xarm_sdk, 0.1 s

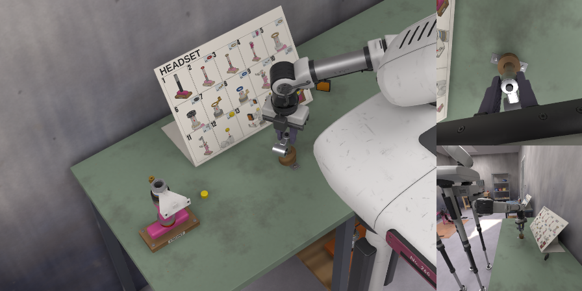R 644 -61 97, 3 -5 -100, -87 -50 0, 25. Base. Camera -290 649 1398, 59 -31 -75, -56 -83 -9
arm.set_servo_cartesian([643.9, -61.4, 97.0, 179.9, -3.4, -60.0])
arm.set_gripper_position(193)
base.move(0.0, 0.0, 0.0)

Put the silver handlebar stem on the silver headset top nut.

arm.set_servo_cartesian([643.8, -60.4, 112.0, 179.9, -3.3, -60.0])
arm.set_gripper_position(0)
base.move(0.1, 0.0, 0.0)
